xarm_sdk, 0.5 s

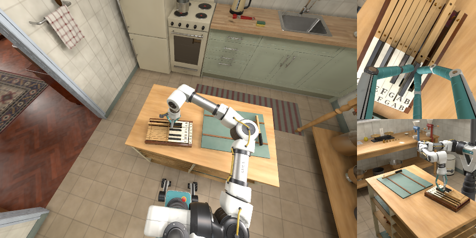R 580 93 100, 3 13 -99, 100 1 4, 4, tips 0 -12 197, 4 5 196, -4 5 196. Base. Camera 187 3 908, 47 5 -88, 10 -99 0
arm.set_servo_cartesian([580.2, 93.2, 99.7, 178.0, -7.2, 91.0])
arm.set_gripper_position(18)
arm.move_thumb(0.0, -12.1, 197.3)
arm.move_index(3.6, 5.0, 196.2)
arm.move_middle(-3.9, 5.2, 196.0)
base.move(0.0, 0.0, 0.0)

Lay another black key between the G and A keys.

arm.set_servo_cartesian([580.3, 93.1, 86.7, 177.8, -7.6, 90.7])
arm.set_gripper_position(113)
arm.move_thumb(0.0, 11.4, 188.1)
arm.move_index(-17.9, -11.1, 184.0)
arm.move_middle(18.6, -11.1, 183.9)
base.move(0.0, 0.1, 0.0)
